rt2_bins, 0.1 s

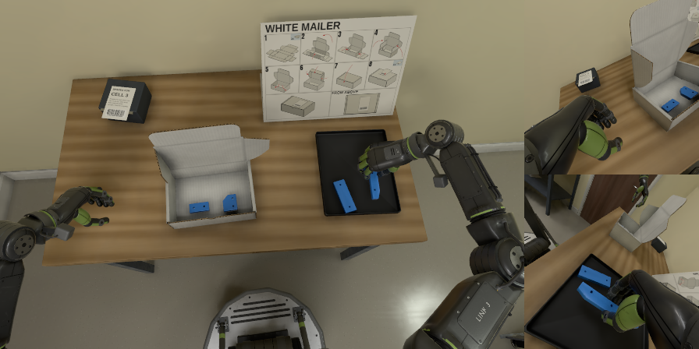R 497 -366 69, 0 0 -100, 8 100 0, 17, tips 15 29 125, 21 61 126, 4 61 125, -13 61 121, -28 56 109. L 460 344 141, -5 -33 -94, -99 17 0, 26, tips 15 -26 124, 21 -67 125, 4 -67 126, -12 -67 121, -27 -70 109. Base. Camera 208 -12 938, 35 -5 -93, -13 -99 0

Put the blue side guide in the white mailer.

0 128 144 133 128 126 113 250 128 128 128 128 128 128 128 128 128 128 128 128 128 128 128 128 128 128 128 128 128 185 128 128 128 128 128 128 128 128 128 128 128 128 128 128 128 128 128 128
